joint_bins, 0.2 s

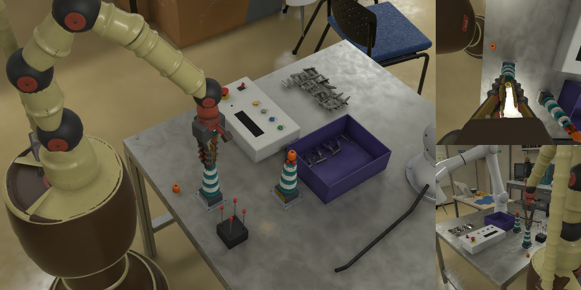R joints 17 -7 37 110 0 39 -129, 436 -126 204, 1 0 -100, 93 36 0, 14. Torso joints 249. Base. Camera 39 -1154 1498, 25 62 -74, 92 -39 -1

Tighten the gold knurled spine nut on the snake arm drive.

127 129 128 128 126 129 218 19 128 128 128 128
